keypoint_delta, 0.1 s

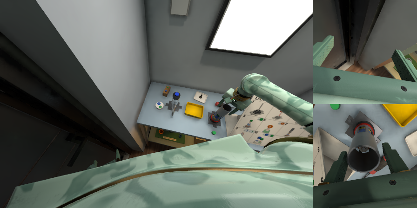R 402 527 305, -1 100 0, -62 -1 79, 64. L -275 648 62, -36 61 70, 89 1 45, 110. Base. Camera 671, 0 84 54, 100 0 0

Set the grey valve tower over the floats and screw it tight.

R500500500499500499500499500 L500500500 B500500500
